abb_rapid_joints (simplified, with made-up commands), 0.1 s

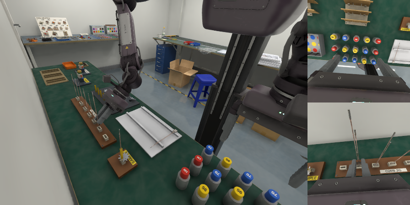R joints 70 43 -133 93 16 -46 -71, 541 -220 60, 76 0 -65, -1 -100 -1, 14. L joints 100 56 -116 117 -72 -3 149, 406 239 216, 0 0 -100, 0 -100 0, 110. Torso joints 874. Base. Camera 673 229 430, -57 -61 -54, -75 65 6
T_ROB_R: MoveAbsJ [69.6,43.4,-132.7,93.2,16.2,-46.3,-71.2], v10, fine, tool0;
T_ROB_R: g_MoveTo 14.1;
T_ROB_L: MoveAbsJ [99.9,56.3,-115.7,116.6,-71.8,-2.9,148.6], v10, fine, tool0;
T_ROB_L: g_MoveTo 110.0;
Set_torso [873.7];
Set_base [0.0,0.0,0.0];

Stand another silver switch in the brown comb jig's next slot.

T_ROB_R: MoveAbsJ [66.9,42.9,-130.5,90.9,16.0,-45.2,-72.7], v150, fine, tool0;
T_ROB_R: g_MoveTo 9.1;
Set_base [0.0,0.1,0.0];
